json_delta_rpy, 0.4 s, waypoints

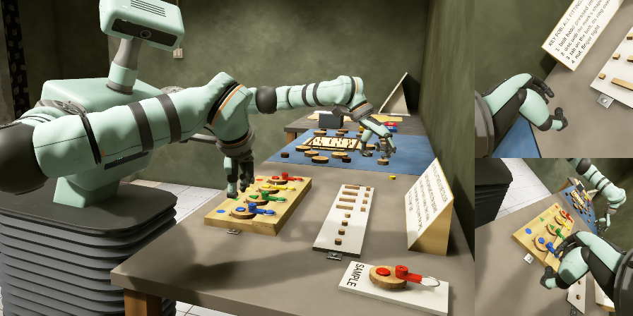R 527 -197 884, 0 0 -100, 2 100 0, 16, tips 14 20 91, 14 59 92, 5 37 63. L 739 271 870, -1 -1 -100, -97 23 1, 15, tips 14 -20 90, 14 -59 92, 5 -36 62. Base. Camera 776 -846 1118, -35 91 -23, 93 37 1

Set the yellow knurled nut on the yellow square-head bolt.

{"right": {"position": {"x": 0.0, "y": -0.7, "z": -0.2}, "rotation": {"roll": -0.1, "pitch": 0.0, "yaw": 0.0}, "thumb": {"thumb_x": 0.2, "thumb_y": 1.1, "thumb_z": 0.1}, "index": {"index_x": 0.0, "index_y": 0.0, "index_z": -0.1}, "middle": {"middle_x": 0.0, "middle_y": 0.0, "middle_z": 0.1}}, "left": {"position": {"x": 43.2, "y": 62.3, "z": -29.9}, "rotation": {"roll": 0.4, "pitch": -0.6, "yaw": 18.2}, "thumb": {"thumb_x": -0.2, "thumb_y": -0.2, "thumb_z": 0.0}, "middle": {"middle_x": 0.0, "middle_y": 0.0, "middle_z": 0.1}}, "base": {"forward": 0.4, "left": -0.8, "turn_left": 0.0}}
